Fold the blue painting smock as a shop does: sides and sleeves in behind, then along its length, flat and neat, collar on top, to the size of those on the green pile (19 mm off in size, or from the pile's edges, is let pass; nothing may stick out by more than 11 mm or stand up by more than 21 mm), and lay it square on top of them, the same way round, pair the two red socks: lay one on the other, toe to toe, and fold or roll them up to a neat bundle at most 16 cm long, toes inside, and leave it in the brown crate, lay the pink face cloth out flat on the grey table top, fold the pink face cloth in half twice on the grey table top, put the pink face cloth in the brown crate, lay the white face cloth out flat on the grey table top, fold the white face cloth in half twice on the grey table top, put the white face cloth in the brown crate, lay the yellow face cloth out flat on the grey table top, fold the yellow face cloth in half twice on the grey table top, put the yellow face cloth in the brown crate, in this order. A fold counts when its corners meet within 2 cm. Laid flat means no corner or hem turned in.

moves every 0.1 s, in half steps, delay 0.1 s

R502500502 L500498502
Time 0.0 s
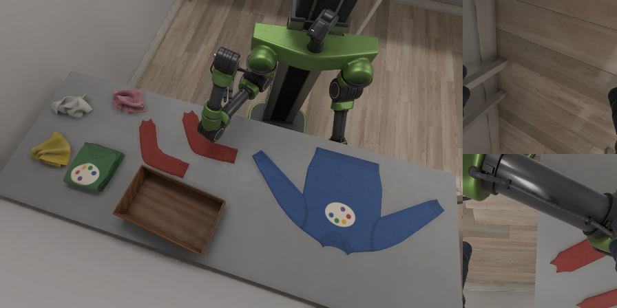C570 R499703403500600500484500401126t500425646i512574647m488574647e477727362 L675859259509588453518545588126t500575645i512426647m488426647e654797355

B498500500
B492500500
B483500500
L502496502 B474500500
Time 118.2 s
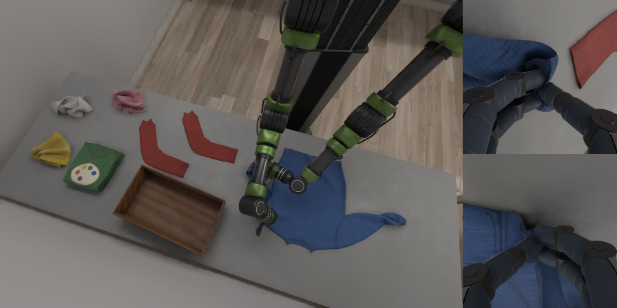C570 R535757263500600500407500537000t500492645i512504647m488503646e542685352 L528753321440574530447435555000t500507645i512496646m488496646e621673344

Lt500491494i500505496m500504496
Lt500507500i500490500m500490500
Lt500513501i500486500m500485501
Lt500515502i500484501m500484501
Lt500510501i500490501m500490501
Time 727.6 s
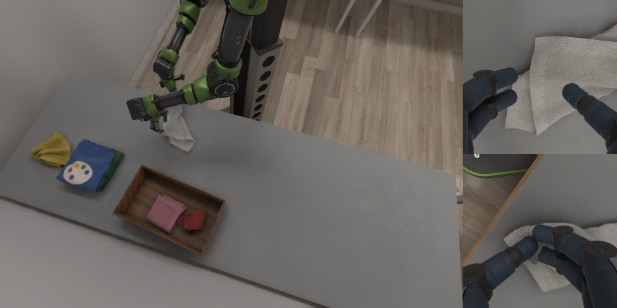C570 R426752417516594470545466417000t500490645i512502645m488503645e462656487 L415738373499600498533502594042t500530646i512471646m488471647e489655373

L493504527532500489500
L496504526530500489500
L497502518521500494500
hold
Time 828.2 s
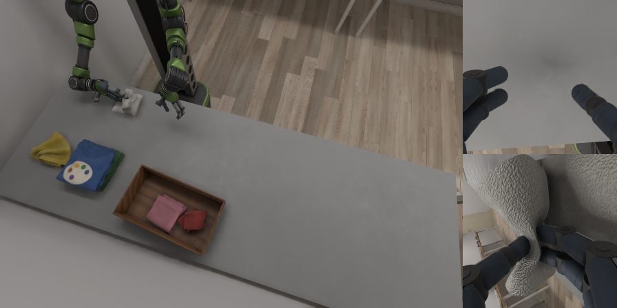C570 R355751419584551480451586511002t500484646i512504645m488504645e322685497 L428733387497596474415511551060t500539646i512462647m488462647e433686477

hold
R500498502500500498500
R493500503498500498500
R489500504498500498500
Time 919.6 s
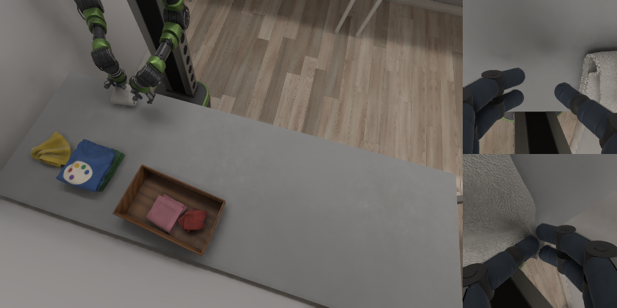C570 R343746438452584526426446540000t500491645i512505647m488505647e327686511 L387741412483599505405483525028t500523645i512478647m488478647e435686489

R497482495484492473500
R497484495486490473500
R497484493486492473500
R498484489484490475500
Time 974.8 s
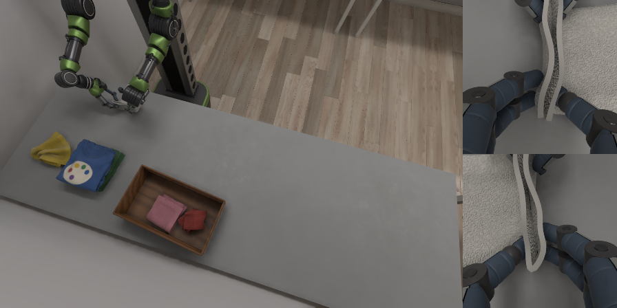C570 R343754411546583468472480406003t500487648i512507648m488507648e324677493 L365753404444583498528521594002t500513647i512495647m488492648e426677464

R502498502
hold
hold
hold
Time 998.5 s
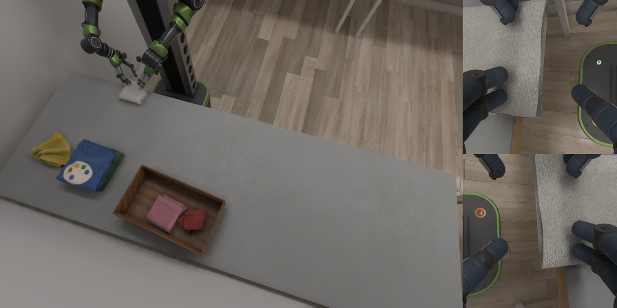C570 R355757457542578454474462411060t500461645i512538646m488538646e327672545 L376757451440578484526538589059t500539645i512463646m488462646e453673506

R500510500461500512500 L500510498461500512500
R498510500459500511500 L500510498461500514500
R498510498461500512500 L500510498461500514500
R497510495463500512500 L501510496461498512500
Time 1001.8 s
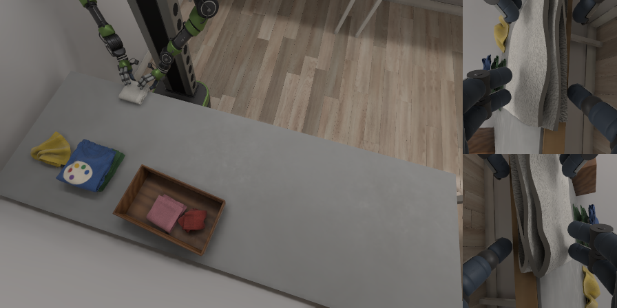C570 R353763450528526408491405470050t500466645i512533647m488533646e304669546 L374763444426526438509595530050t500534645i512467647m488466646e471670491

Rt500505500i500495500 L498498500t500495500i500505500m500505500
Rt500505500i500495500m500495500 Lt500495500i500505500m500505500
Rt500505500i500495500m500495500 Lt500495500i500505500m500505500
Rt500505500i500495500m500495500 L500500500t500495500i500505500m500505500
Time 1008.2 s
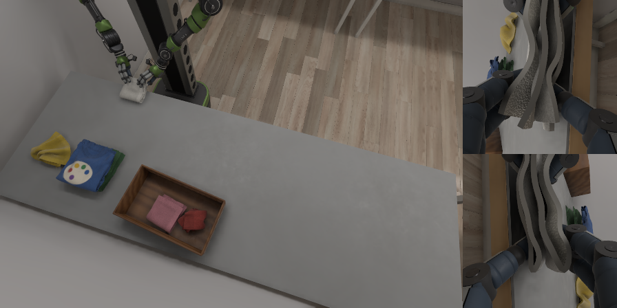C570 R353755450528526408491405470007t500491646i512514648m488516647e301666550 L374755444426527438509595530007t500509647i512485648m488484647e476667492

R494464485502500500500 L496464485
R494464485 L496464485
R496464485502500498500 L496464485
R494464485 L496464485502500500500
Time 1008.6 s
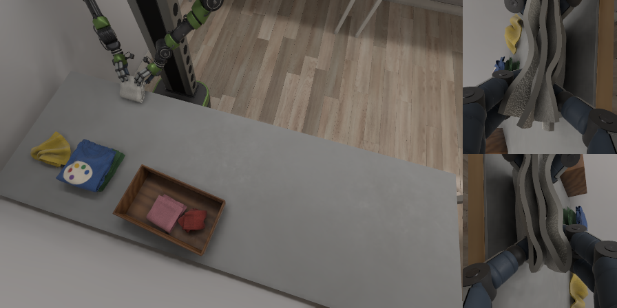C570 R353748447528527408491405469007t500491646i512514648m488516647e306664556 L373748441426527438509595531007t500509647i512485648m488484647e476666500

R494464485 L496464485502500498500
R494464487502500500500 L497464483
R494464485t500513494i500487495m500490496 L497464483
R494460479502500500500t500510496i500490496m500493497 L494460477502500500500
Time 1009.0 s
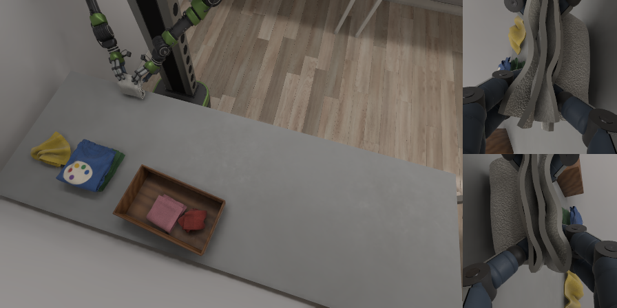C570 R352742445528528408490406468007t500491646i512514648m488516647e309664559 L372742439426528438509594532007t500509647i512485648m488484647e476665503

R493458472t500509497i500491497m500494498 L493458472
R490456466502500498500 L492456466502500500500
R490454464 L492456466502500498500
R490454464502500498500 L490454464
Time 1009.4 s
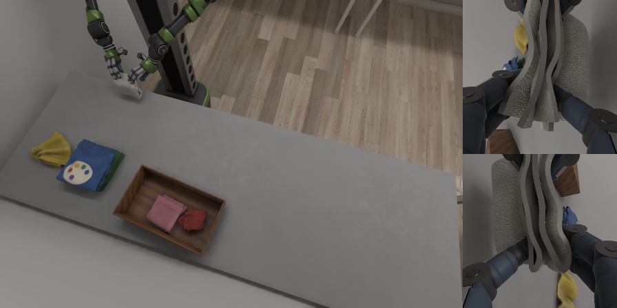C570 R350734440528530409490406466008t500491647i512515649m488517648e317664560 L371734434426529439509594533007t500509647i512485648m488484647e471665511

R490454466 L490454464
R490456466502500500500 L490454464502500500500
R490456466 L492454464
R490456464502500500500 L492456464502500498500
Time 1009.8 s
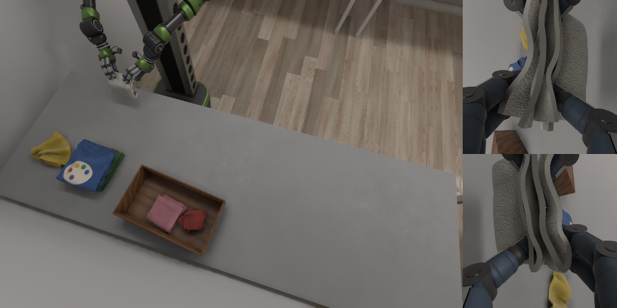C570 R349727435529531409490407465008t500491647i512515649m488517648e321665559 L369727428427530439510593534007t500509647i512485648m488484647e467666513

R490456464 L492456464
R489460459502500498500 L491460460t500488495i500512496m500507498
R489464458502500498500 L489464456502500500500t500486494m500508497
R488466453 L488468453t500485493i500513495m500509497
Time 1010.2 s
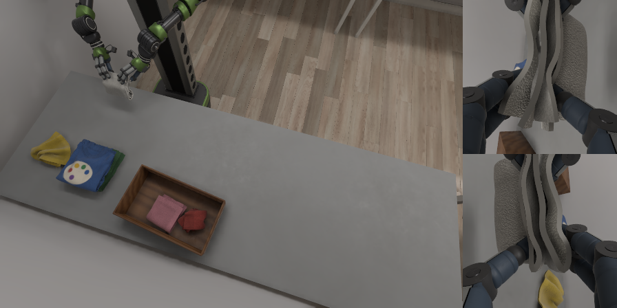C570 R347719428529532410490407464008t500491647i512515649m488517648e324667556 L368719422427531440511593536008t500509647i512485648m488484647e461668513

R488468453502500500500 L488468453502500498500t500486494m500508497
R486468453502500498500 L488468453502500498500t500490496i500510497m500505498
R488468453 L490468454502498498500
R488468453502502498500 L488466453502498498500
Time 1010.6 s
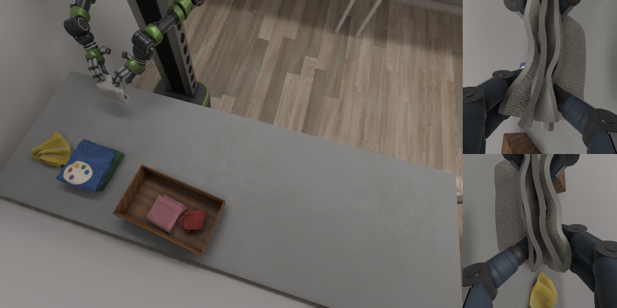C570 R345714419529533410489408463008t500491647i512515649m488517648e327671549 L366713413427533440511592537008t500510647i512485648m488484647e454671510

R489470456504500501500 L489468456502500498500
R491478470 L493478470
hold
hold
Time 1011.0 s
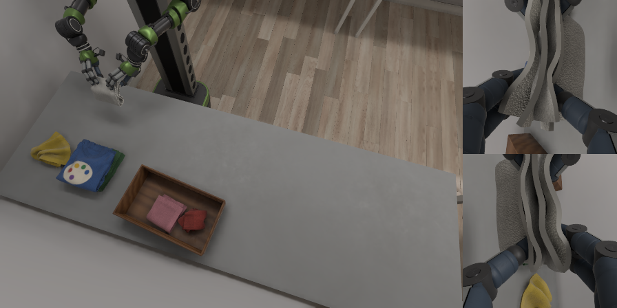C570 R343709411529535411489409461008t500491647i512515649m488517648e328674540 L364708405427534441512592539008t500510647i512485649m488483647e448674504

hold
L502498502
hold
hold
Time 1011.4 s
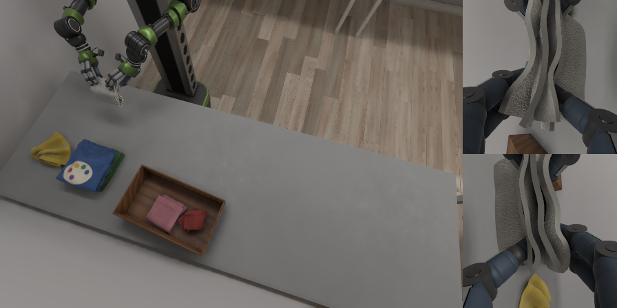C570 R343708411529535411489409461008t500491647i512515649m488517648e328674540 L364708405427534441512592538008t500510647i512485649m488483647e448674504

hold
B501503500
B503509499
B506516498
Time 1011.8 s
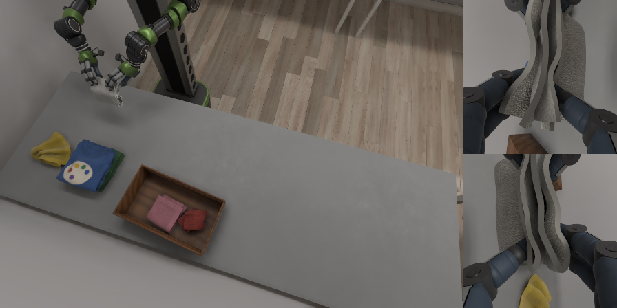C570 R343708411529535411489409461008t500491647i512515649m488517648e330674539 L364708405427534441512592538008t500510647i512485649m488483647e450674503

B509524497
Lt500489495i500511496m500507498 B511531496
Lt500489496i500510497m500506498 B514538495
Lt500490496 B516544494
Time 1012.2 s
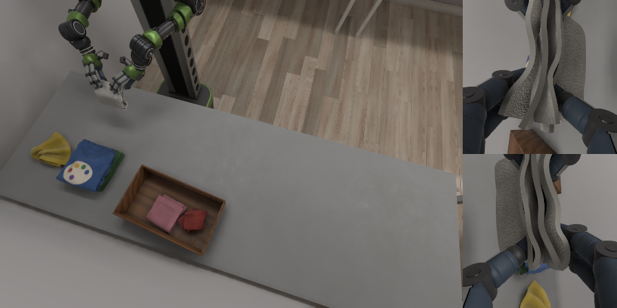C570 R350708406528535411488409461008t500491647i512515649m488517648e337674534 L371708399427534441512592538008t500510647i512485649m488483647e457674497

B518549494
B519553493
B521557492
B522561492
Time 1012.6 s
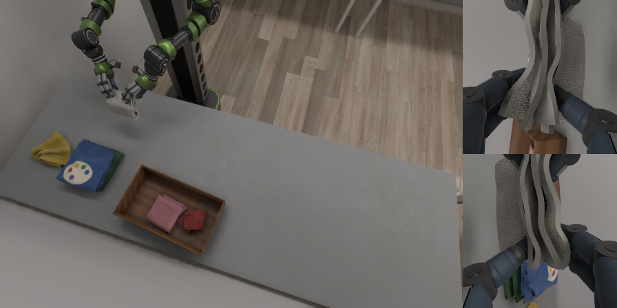C570 R369708391526535410488409461008t500491647i512515649m488517648e361674518 L389708384425534443513592538009t500510647i512485649m488483647e480674478

B523564492
B524565492
B525566492
B525566492
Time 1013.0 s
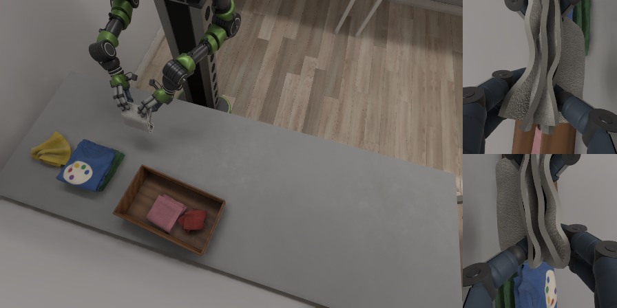C570 R390708373524535409487409462008t500491647i512515649m488517648e385674500 L410708366424534445514592538009t500510647i512485649m488483647e503674457

B524565491
B523563491
B522561492
B521558493
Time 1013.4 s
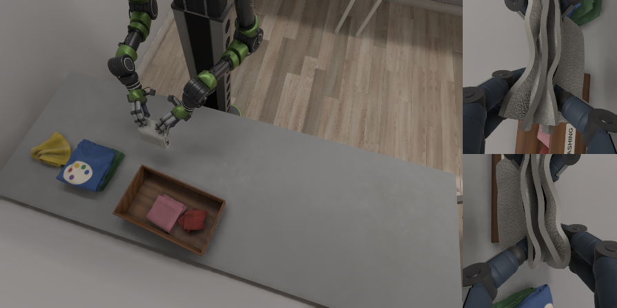C570 R408708357522535409486409462008t500491647i512515649m488517648e403674487 L428708349423534447514592538009t500510647i512485649m488483647e520674441

B519554493
B518548494
B516543495
B514537495
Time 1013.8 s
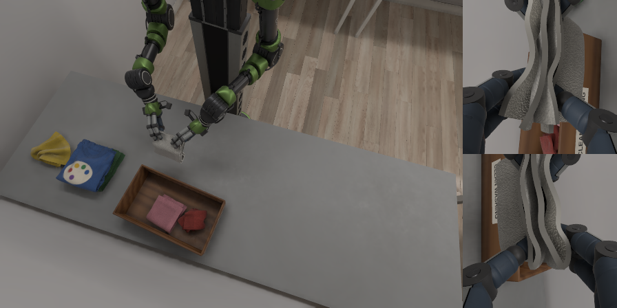C570 R426708341520535408485409462008t500491647i512515649m488517648e423674471 L446708333421534448515592537009t500510647i512485649m488483647e539674423

B511531496
B508524497
B506516498
B503509499
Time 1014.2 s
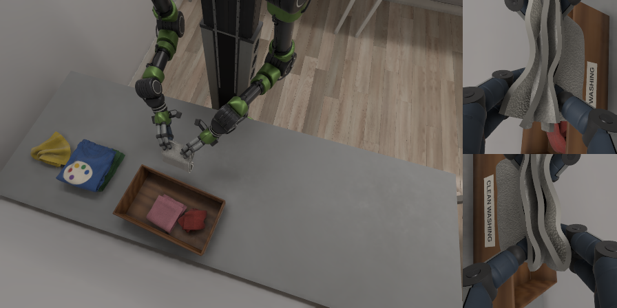C570 R435708332519535408485409462008t500491647i512515649m488517648e435674462 L455708323421534449516592537009t500510647i512485649m488483647e550674412

hold
hold
hold
hold
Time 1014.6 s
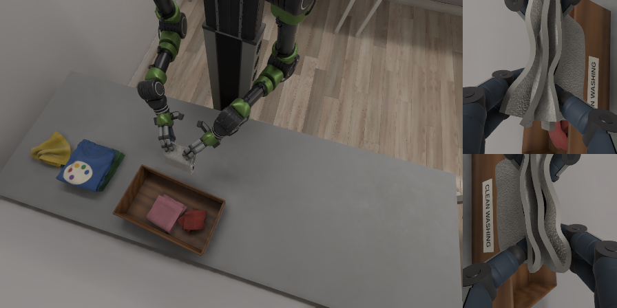C570 R437708331519535408485409462008t500491647i512515649m488517648e437674460 L457708322421534449516592537009t500510647i512485649m488483647e552674411

hold
hold
R493498481 L493498481
R484496461 L484496461
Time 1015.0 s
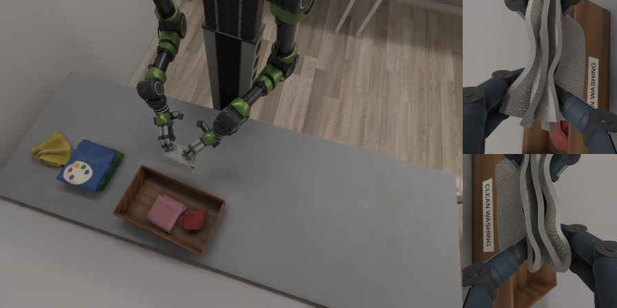C570 R437708331519535408485409462008t500491647i512515649m488517648e436674460 L457708322421534449516592537009t500510647i512485649m488483647e552674411

R479494446 L479496446
R478496441 L480496442
R478494441 L480496442
R477494443 L480494442
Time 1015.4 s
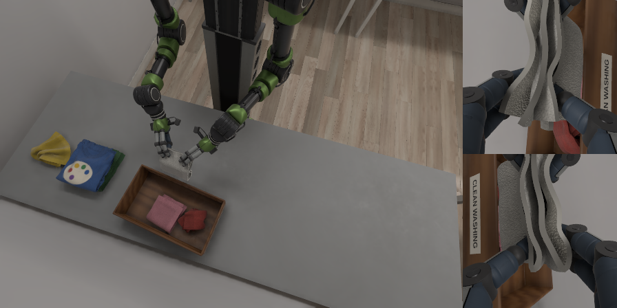C570 R433708321519535408485409462008t500491647i512515649m488517648e435677449 L453707312421534450516592537009t500510647i512485649m488483647e544677403

R479494444 L479494444
R479494444 L481494446t500489495i500511496m500507498
R477492443 L481494444t500490496i500510496m500506498
R477494445 L479496444
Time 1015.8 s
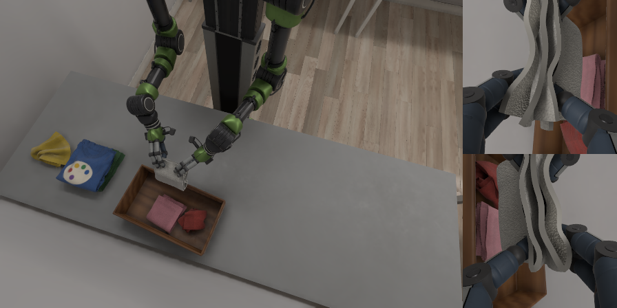C570 R430707311519535408485409462008t500491647i512515649m488517648e434678440 L450707303421534450516592537008t500510647i512485649m488483647e539678396

R479496448 L479498446t500489495
R478500450t500510496 L480500450t500488495i500511496m500507498
R478500452t500509496 L480500452t500487495i500512496m500508498
R478500454 L480500452t500486494i500513495m500509497
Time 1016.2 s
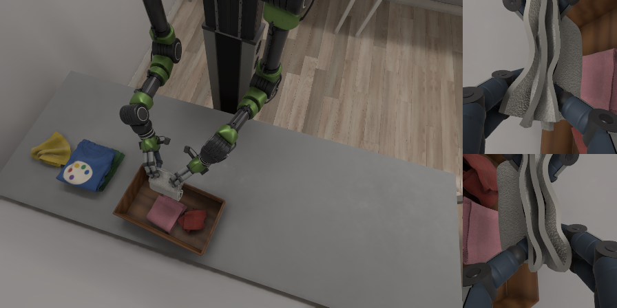C570 R425707300519535408484409462008t500491647i512515649m488517648e431679427 L445707292421534450516592537008t500509647i512485648m488483647e532679385

R478500454 L478500452t500485493i500514495
R478502452 L478502452t500484492m500510496
R478502452t500510496i500490496 L480502452
R478502452t500511495i500489496m500492497 L480502452
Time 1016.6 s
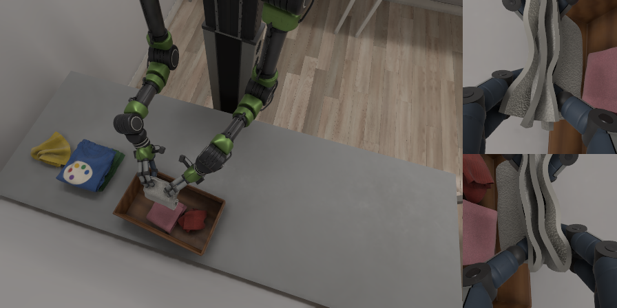C570 R422707292519535408485409462008t500491647i512515648m488517648e429678420 L442707284421534449516592537008t500509647i512485648m488484647e528678379

R478502452t500510496 L480500452
R478502452t500511495 L478500452
R478500452t500512495i500488496m500491497 L480500452
R478502454t500511495i500489496m500492497 L480502452
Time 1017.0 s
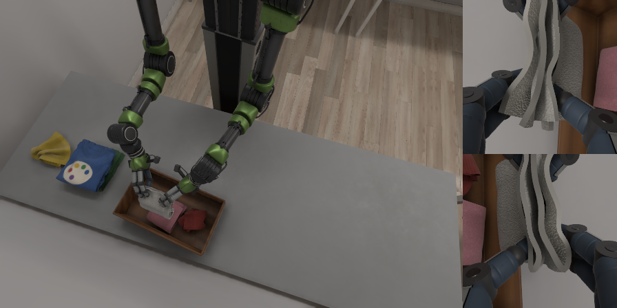C570 R417708282519535408485409462008t500491647i512515648m488517647e426676409 L437708273421534450516592537007t500509647i512485648m488484647e522676368

R482510464t500509497i500490497m500493498 L484510463t500485493
R488518476 L490518474
R493524485t500510496 L495524483
R494524485t500509496 L494524485
